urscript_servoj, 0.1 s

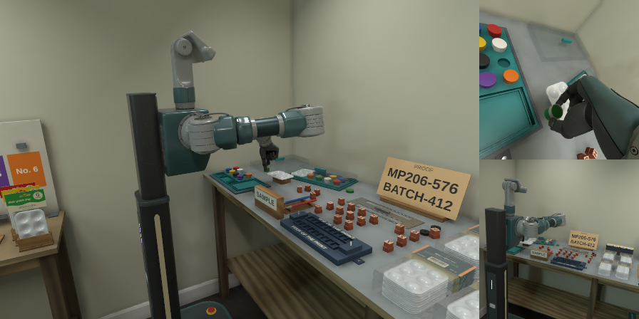R joints 94 18 -101 113 56 -61 66, 461 137 100, 0 -1 -100, 77 64 0, 12, tips 15 28 125, 15 66 125, 7 44 66, -10 42 59, -21 40 53. Torso joints 635. Base. Camera -235 -1026 488, 42 87 -25, 90 -44 -4
servoj([1.6443, 0.3184, -1.7667, 1.9647, 0.9695, -1.0674, 1.1553])
rq_move(222)
set_thumb([0.015, 0.028, 0.125])
set_index([0.015, 0.066, 0.125])
set_middle([0.007, 0.044, 0.066])
set_ring([-0.010, 0.042, 0.059])
set_little([-0.021, 0.040, 0.053])
set_torso([0.635])
set_base([0.000, 0.000, 0.0000])

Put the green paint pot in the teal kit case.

servoj([1.6445, 0.3210, -1.7669, 1.9655, 0.9697, -1.0662, 1.1543])
rq_move(255)
set_thumb([0.015, 0.033, 0.123])
set_index([0.016, 0.061, 0.124])
set_middle([0.007, 0.044, 0.067])
set_ring([-0.010, 0.041, 0.059])
set_base([-0.012, 0.056, -0.0001])
